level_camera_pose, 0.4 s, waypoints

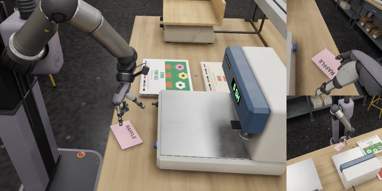R -37 620 683, 47 85 -24, -75 24 -62, 61, tips 12 -10 103, 12 89 104, 5 36 62, -9 34 55. Camera 683, 0 62 79, 100 0 0
R491655421547585476425524438061t500500500i500500500m500500500r500500500

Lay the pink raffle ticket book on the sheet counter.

R485658414522584451410498456061r500501500
